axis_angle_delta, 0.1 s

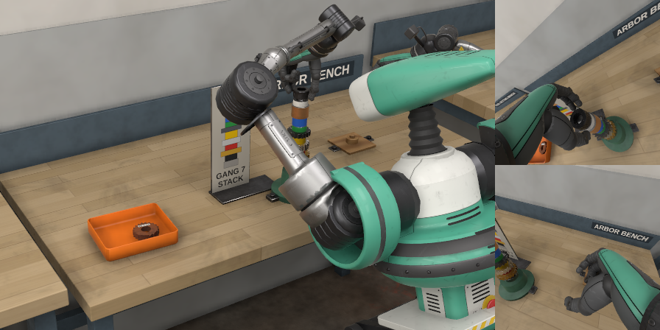R 540 -236 221, 0 49 -87, 100 1 0, 32, tips 15 14 124, 15 79 125, 7 43 74, -10 40 66, -22 39 60. L 551 -2 276, 1 -1 -100, -98 -20 0, 48, tips 15 -15 124, 24 -78 125, 6 -78 125, -10 -40 65, -22 -39 59. Base. Camera -769 1017 957, 74 -49 -47, -54 -84 2

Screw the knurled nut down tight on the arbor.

right position: 0.0 0.0 0.1; rotation: 0.43 -0.90 0.06 0.1; thumb: 0.0 0.0 0.0; index: 0.0 0.0 0.0; middle: 0.0 0.1 0.0; ring: 0.0 0.1 0.0; little: 0.0 0.0 0.0
left position: 0.0 0.1 0.1; rotation: 0.01 0.01 1.00 30.0; gripper: 3.8; thumb: 0.0 -0.4 0.0; index: 0.0 0.4 0.0; middle: 0.0 0.4 0.0; ring: 0.0 0.0 0.1; little: 0.0 0.0 0.0
base: 0.0 0.0 0.0
